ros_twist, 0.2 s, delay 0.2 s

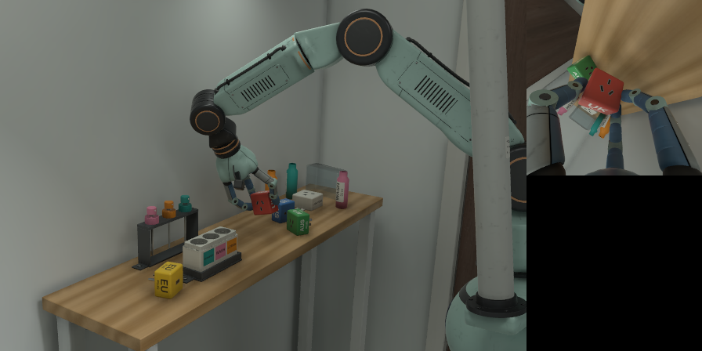R 482 176 80, -2 -53 -85, 93 30 -21, 39, tips 0 -50 147, 12 11 147, -12 10 148. Camera -473 1055 480, 70 -66 -25, -68 -73 3

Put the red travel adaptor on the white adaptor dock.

twist: {linear: {x: 0.000, y: 0.000, z: 0.000}, angular: {x: 0.02, y: 0.04, z: 0.08}}
gripper: {position: 0.024}
thumb: {thumb_x: 0.000, thumb_y: 0.000, thumb_z: 0.000}
index: {index_x: 0.000, index_y: 0.000, index_z: 0.000}
middle: {middle_x: 0.000, middle_y: 0.000, middle_z: 0.000}
